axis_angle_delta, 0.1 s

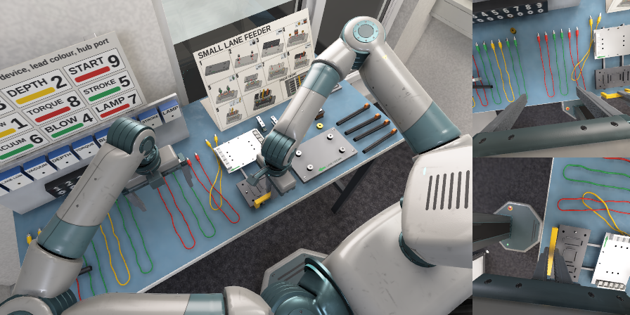R 380 59 950, 0 0 -100, 100 2 0, 13. L 478 350 1085, 0 0 -100, 0 -100 0, 128. Base. Camera 96 315 1775, 47 -23 -85, -50 -87 -4

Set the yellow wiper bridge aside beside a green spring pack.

right position: 1.4 -2.4 3.8; rotation: 0.00 0.01 1.00 7.3; gripper: 0.0
left position: 0.0 0.0 0.0; rotation: 0.77 -0.64 0.04 0.1
base: 0.0 0.0 0.0
